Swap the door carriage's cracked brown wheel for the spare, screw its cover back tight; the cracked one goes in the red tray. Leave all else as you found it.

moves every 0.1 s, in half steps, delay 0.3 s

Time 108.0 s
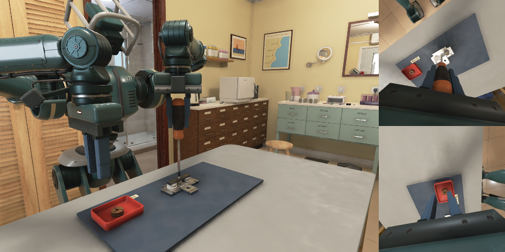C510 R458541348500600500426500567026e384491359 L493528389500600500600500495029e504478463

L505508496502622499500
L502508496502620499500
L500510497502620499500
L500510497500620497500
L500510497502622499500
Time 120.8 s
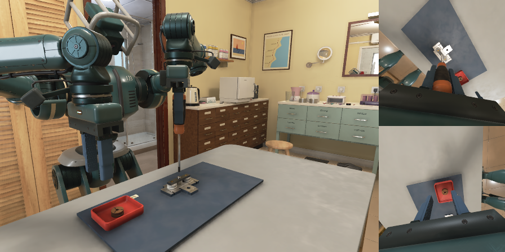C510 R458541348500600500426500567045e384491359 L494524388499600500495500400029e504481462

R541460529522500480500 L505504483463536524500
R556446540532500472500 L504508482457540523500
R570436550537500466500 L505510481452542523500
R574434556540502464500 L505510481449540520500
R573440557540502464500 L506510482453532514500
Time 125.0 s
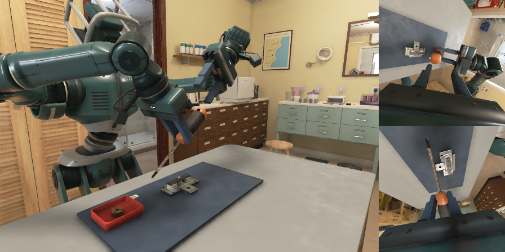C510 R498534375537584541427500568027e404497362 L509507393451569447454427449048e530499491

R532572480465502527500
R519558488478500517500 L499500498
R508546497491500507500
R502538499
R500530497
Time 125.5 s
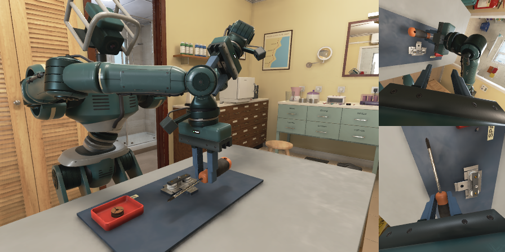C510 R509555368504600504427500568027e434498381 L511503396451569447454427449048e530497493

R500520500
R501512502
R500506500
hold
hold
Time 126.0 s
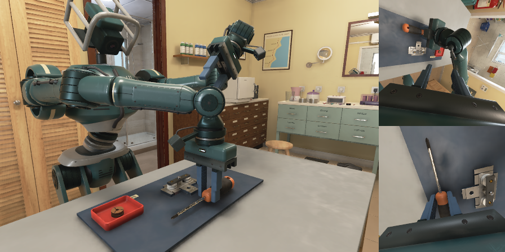C510 R510565368500600500427500568027e437503384 L511503396451569447454427449048e530497492

R500502500500500500516
hold
hold
hold
R500486500
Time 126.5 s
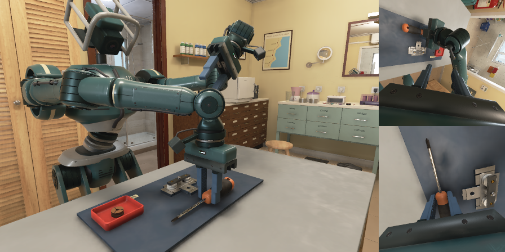C510 R510566368500600500427500568032e438504384 L511503396451569447454427449048e530497492

R500466500
R498440501
R498418501
R500414500
R500430500
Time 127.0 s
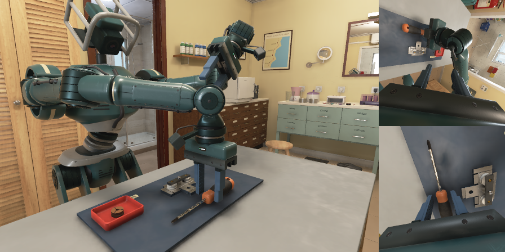C510 R510562368500600500427500568043e437502384 L511503396451569447454427449048e530497492

R498456501
R500482500
hold
hold
hold
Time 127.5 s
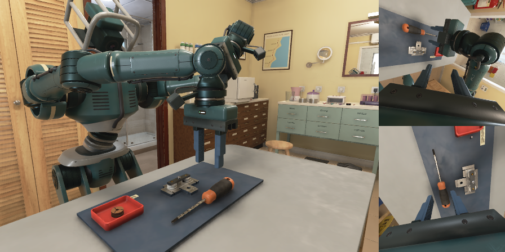C510 R510544368501600500427500568043e437493386 L511503396451569447454427449048e530497492

hold
hold
hold
hold
hold
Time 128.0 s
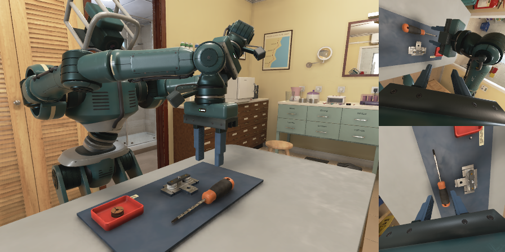C510 R510543368500600500427500568043e438493386 L511503396451569447454427449048e530497492

hold
hold
hold
hold
hold
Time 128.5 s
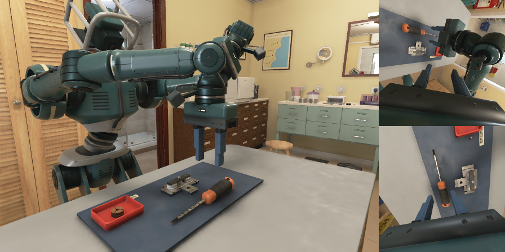C510 R510543368500600500427500568043e438493386 L511503396451569447454427449048e530497492

done
